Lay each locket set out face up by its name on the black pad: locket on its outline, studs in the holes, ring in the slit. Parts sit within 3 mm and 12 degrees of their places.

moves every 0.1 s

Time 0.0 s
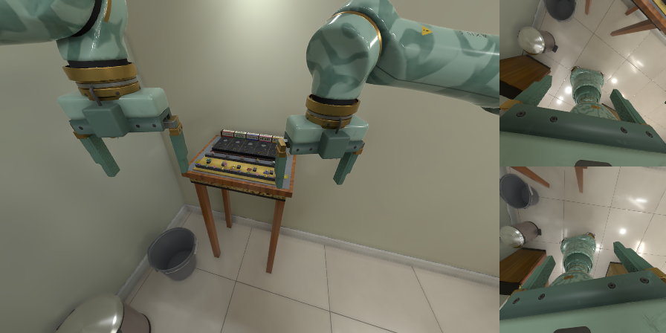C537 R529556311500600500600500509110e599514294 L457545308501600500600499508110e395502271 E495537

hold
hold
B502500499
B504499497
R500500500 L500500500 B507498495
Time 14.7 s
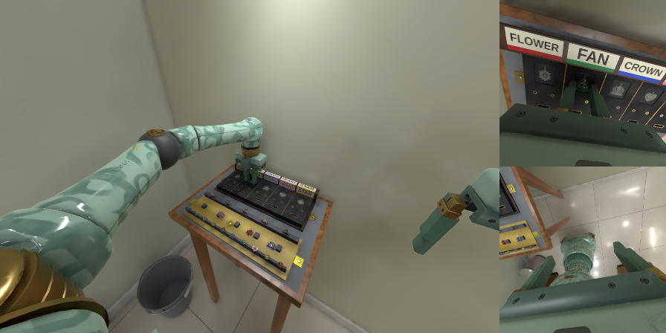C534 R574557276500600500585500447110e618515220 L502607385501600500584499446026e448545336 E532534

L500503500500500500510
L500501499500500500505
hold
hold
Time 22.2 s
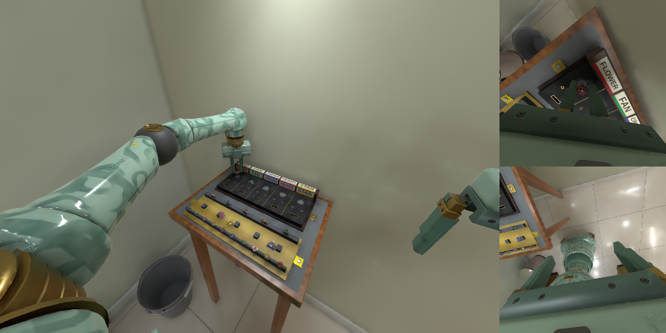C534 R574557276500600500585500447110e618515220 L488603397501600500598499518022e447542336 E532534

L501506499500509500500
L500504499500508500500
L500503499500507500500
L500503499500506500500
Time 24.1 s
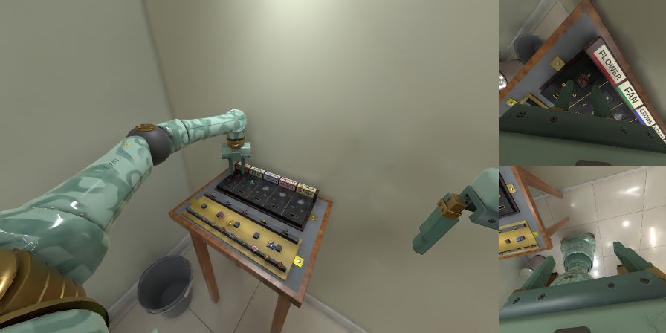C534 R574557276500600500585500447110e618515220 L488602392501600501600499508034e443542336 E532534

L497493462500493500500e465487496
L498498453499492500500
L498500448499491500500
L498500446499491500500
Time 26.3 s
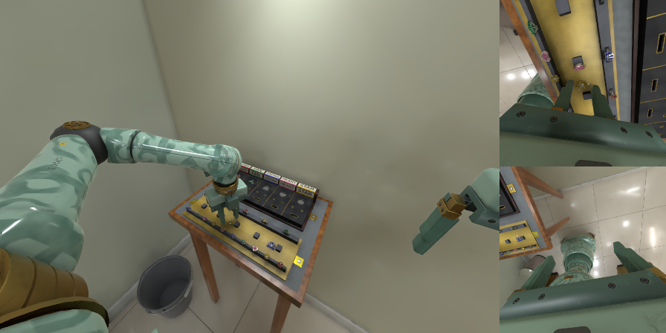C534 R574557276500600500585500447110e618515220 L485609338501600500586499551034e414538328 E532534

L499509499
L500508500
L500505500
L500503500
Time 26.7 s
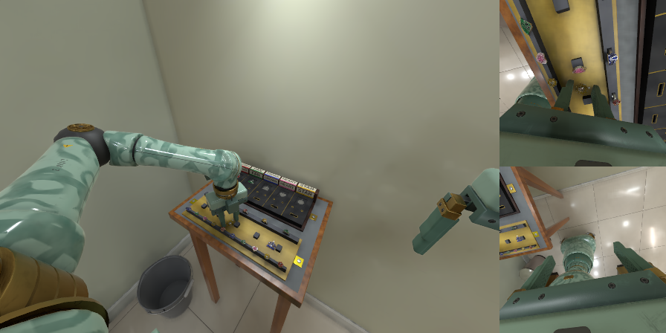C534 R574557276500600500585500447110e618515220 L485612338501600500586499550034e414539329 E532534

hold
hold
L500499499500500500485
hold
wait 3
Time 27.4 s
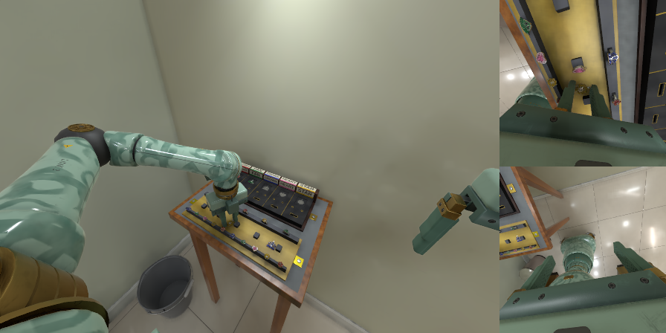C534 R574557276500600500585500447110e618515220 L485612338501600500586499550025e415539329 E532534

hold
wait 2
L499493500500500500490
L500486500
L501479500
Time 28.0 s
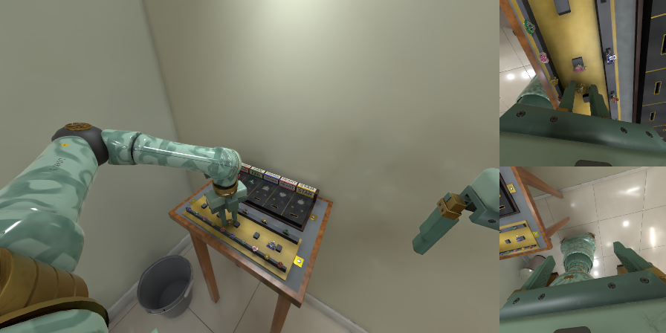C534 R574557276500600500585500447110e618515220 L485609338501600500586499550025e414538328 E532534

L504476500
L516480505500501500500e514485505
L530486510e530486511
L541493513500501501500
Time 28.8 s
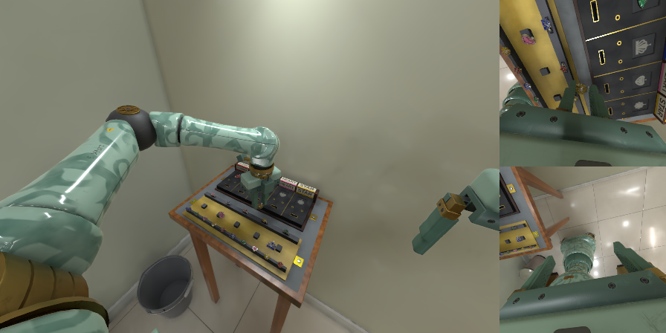C534 R574558276500600500585500447110e618515220 L512601347500600500587500549025e441532335 E532534

L551500516500501499500
L551499516
L549500516501501499500
L545500514
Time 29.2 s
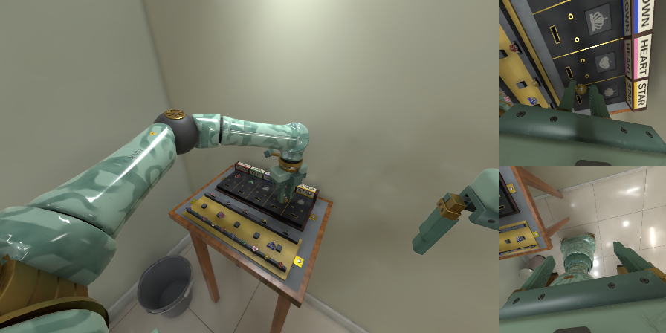C534 R574558276500600500585500447110e618515220 L533601354500600499588500547025e464534334 E532534

L538500512501501499500
L529501510501501500500
L521503507501501500500
L511504504
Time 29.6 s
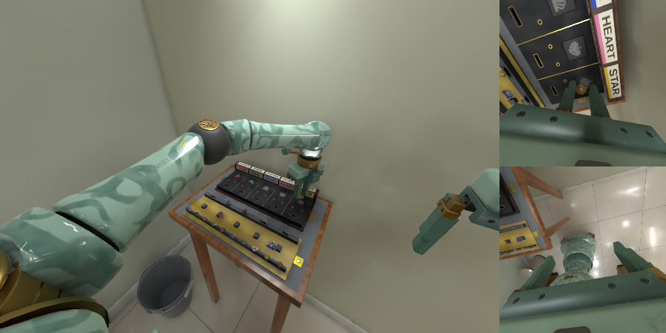C534 R574558276500600500585500447110e618515220 L546601358500600499589500546025e479538330 E532534

L503503502
hold
hold
hold
hold
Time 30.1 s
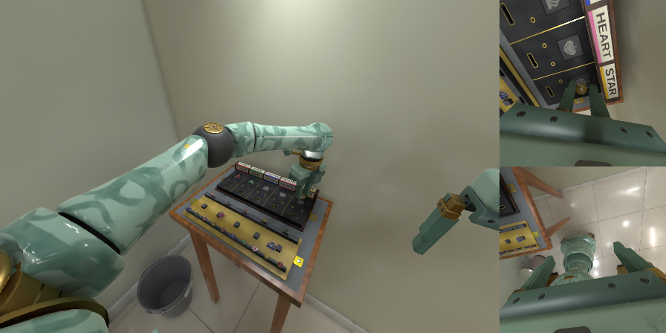C534 R574558276500600500585500447110e618515220 L547602358501600500589500546025e481539329 E532534

hold
L499506500
L499512500500501500500
L500513499
L500510499
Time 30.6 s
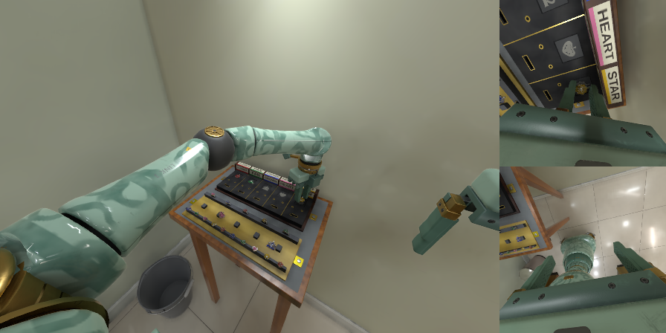C534 R574558276500600500585500447110e618515220 L547606358500600500589500545025e481541329 E532534

L500505500
L499503500500500499510
L499501499500500500505
L499500499500500500500
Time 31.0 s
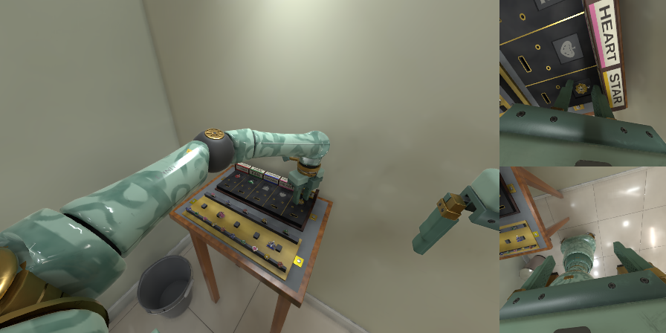C534 R574558276500600500585500447110e618515220 L547608358501600500589499545034e481542329 E532534

hold
hold
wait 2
L500495500
L499490499500500500507
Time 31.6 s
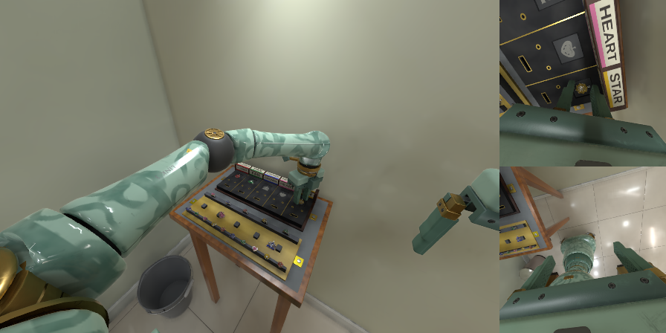C534 R574558276500600500585500447110e618515220 L547607358501600500589499545030e481542329 E532534

L495485494
L490483487
L482487477
L475494468500501500500
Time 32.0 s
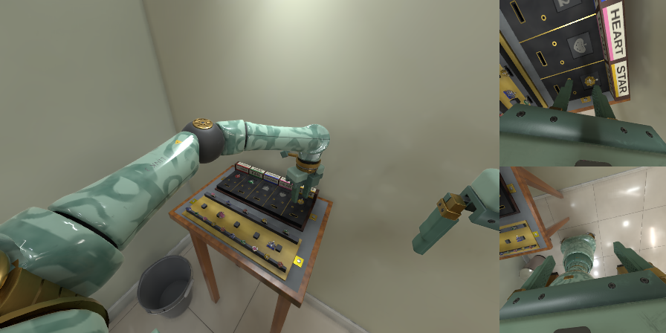C534 R574558276500600500585500447110e618515220 L543602353501600500589499545037e473537332 E532534

L468498461
L465499457
L464499455
L465500456499501501500
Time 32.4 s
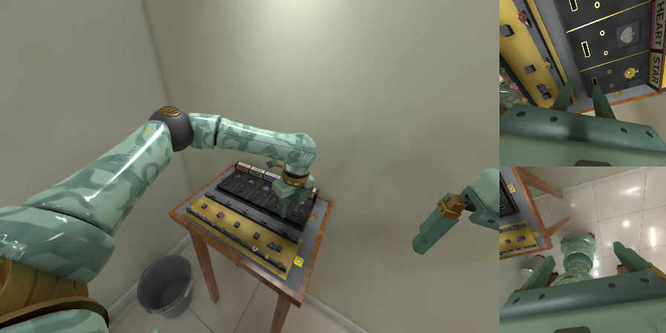C534 R574558276500600500585500447110e618515220 L529601336501600501590498544037e457532335 E532534

L468500459
L472501465
L479504473499501500500
L486506482
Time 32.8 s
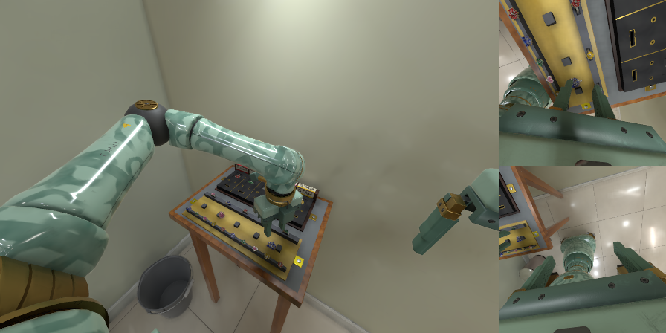C534 R574558276500600500585500447110e618515220 L518602322501600500590499543037e448529335 E532534

L492506490
L497505496
hold
hold
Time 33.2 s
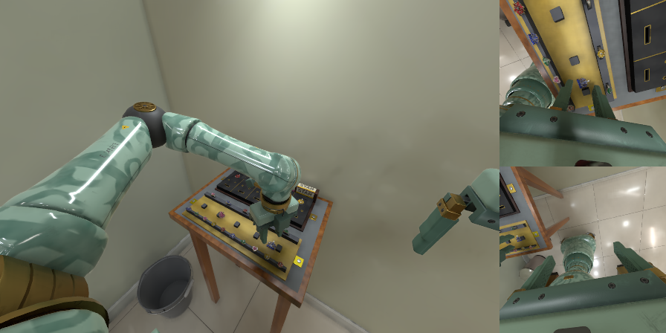C534 R574558276500600500585500447110e618515220 L516604319501600500590499543037e447530335 E532534

hold
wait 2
L500506500500499500500
L501513500500497500500
L500515500
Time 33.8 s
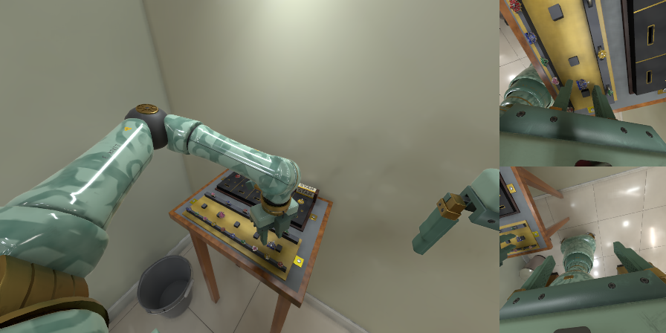C534 R574558276500600500585500447110e618515220 L516607320501600500590499545037e448532336 E532534

L500512500
L499509500
L499507500
L500505500
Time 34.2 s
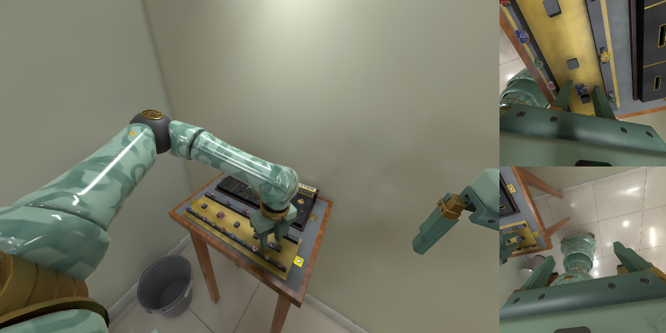C534 R574558276500600500585500447110e618515220 L516611320501600500589499545037e448535336 E532534

L500503499
hold
hold
L500500500500500500485
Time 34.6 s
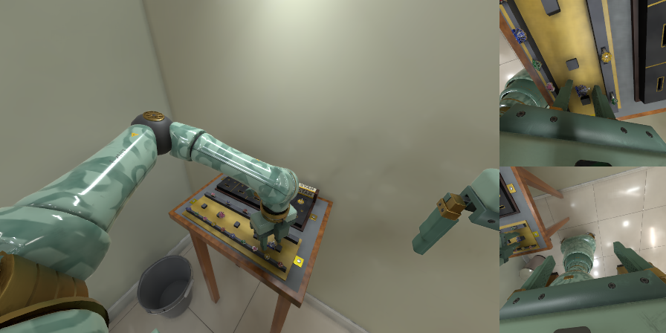C534 R574558276500600500585500447110e618515220 L516612320501600500589499545037e448535336 E532534

hold
hold
hold
hold
hold
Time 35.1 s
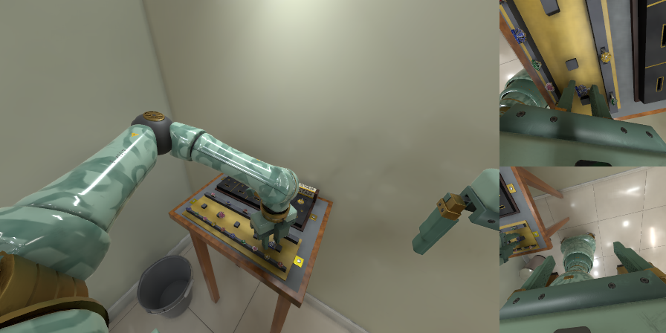C534 R574558276500600500585500447110e618515220 L516612320501600500589499545028e448535336 E532534

L499493499500500500490
L499485500
L500478501
L500475505
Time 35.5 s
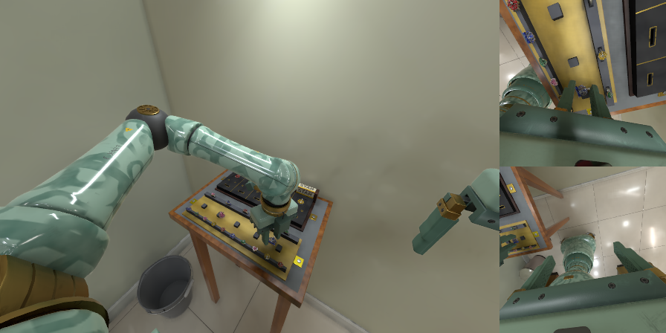C534 R574558276500600500585500447110e618515220 L516606320501600500589499545028e448532336 E532534

L500479518
L500486534
L501494546
L501498553
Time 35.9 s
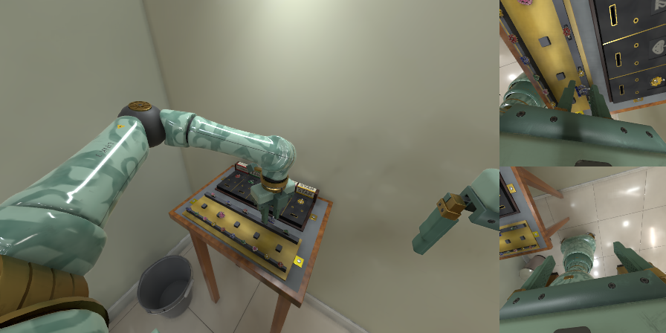C534 R574558276500600500585500447110e618515220 L517601335501600499589500545028e445530335 E532534

L500500556
L500500556
L500500555
L501500555
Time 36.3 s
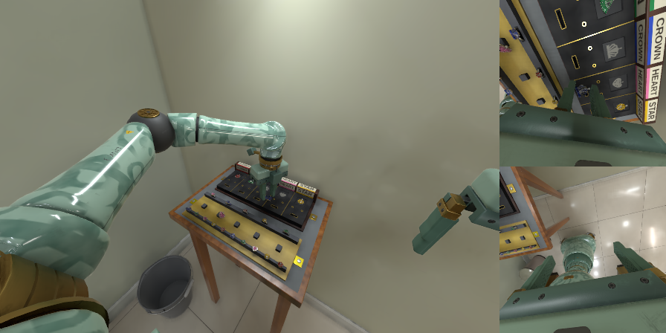C534 R574558276500600500585500447110e618515220 L517601359501600499589500545028e447534336 E532534

L501500550
L501500543
L500502533
L500503523
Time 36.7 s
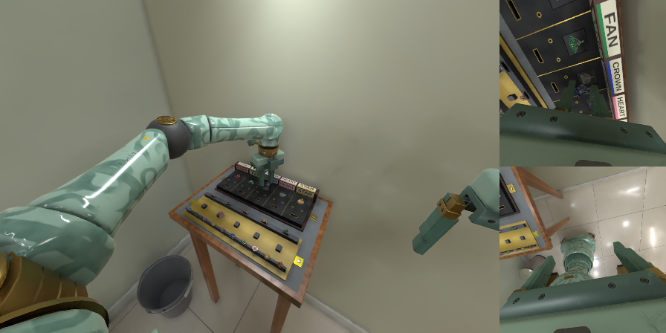C534 R574558276500600500585500447110e618515220 L517601375501600499589499545028e455538336 E532534

L501503512
L500503503
L500502500
hold
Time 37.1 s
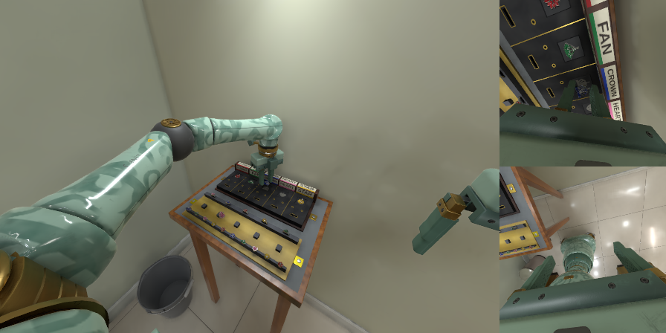C534 R574558276500600500585500447110e618515220 L517602378501600500589499545028e457539336 E532534

hold
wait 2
L500505499
L500511500
L500513500
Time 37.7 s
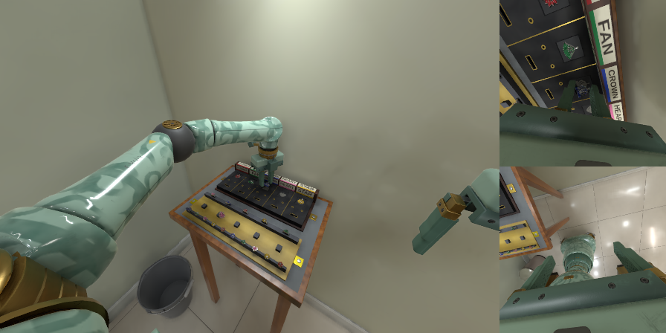C534 R574558276500600500585500447110e618515220 L517605378501600500589499545028e458540336 E532534

L500510500
L499505500
L499502499500499500510
L499501499500499500505
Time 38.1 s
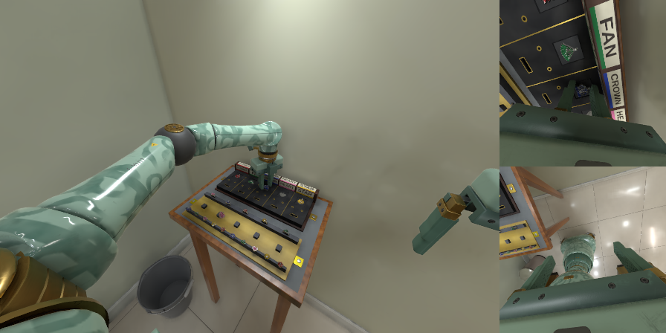C534 R574558276500600500585500447110e618515220 L517608378501600500589499546037e458542336 E532534

hold
hold
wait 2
L500495500
L500491500500501500504
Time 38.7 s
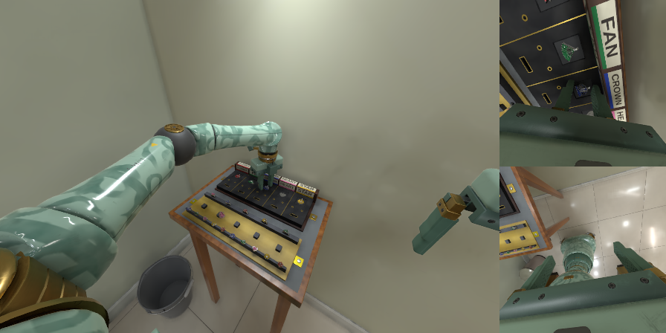C534 R574558276500600500585500447110e618515220 L517607378501600500589499546033e458542336 E532534

L500490499499504500500
L499491498498508499500
L497491497497513499500
L495491495496516499500
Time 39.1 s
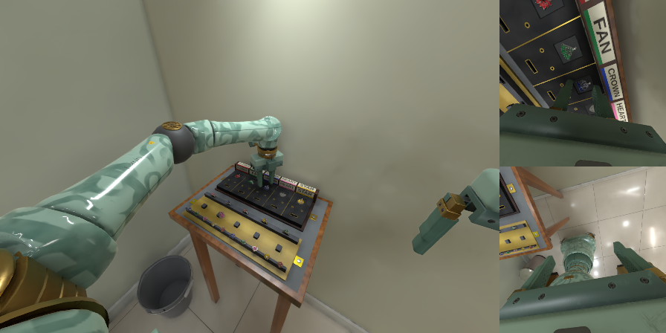C534 R574558276500600500585500447110e618515220 L516604377502600497593499536037e457541336 E532534

L493493493495518499500
L491495491494518499500
L489497491494518499500
L489497490494518499500
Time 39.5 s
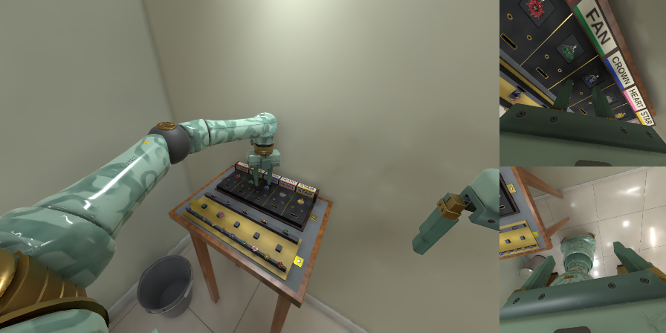C534 R574558276500600500585500447110e618515220 L513601374502599489599500510037e454541336 E532534

L489499490495518500500
L489499490495518501500
L490500489494518501500
L490500490494518501500
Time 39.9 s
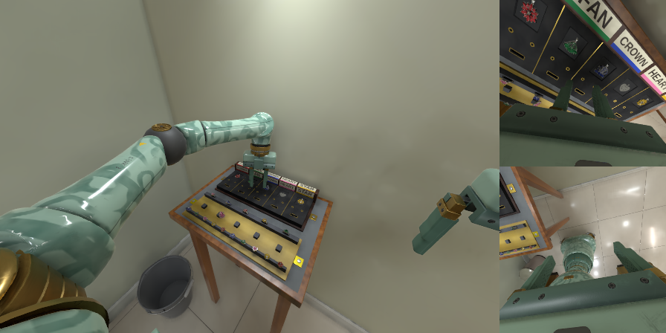C534 R574558276500600500585500447110e618515220 L509601370497598482599500483037e452542336 E532534

L489499490495518501500
L489499490495518502500
L489499490495518503500
L490499490495519503500
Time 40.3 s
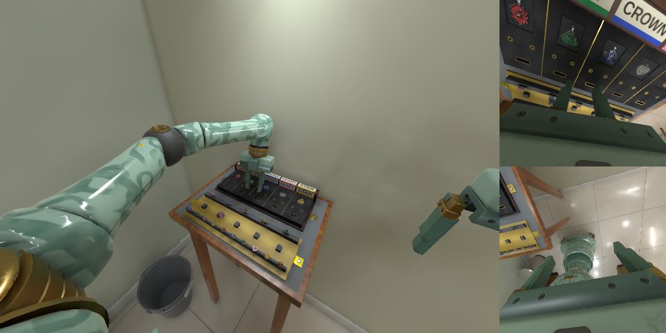C534 R574558276500600500585500447110e618515220 L504601366489597476591500458037e451543336 E532534

L490499490496518503500
L489500489495518503500
L489500490496518503500
L489499490496518503500
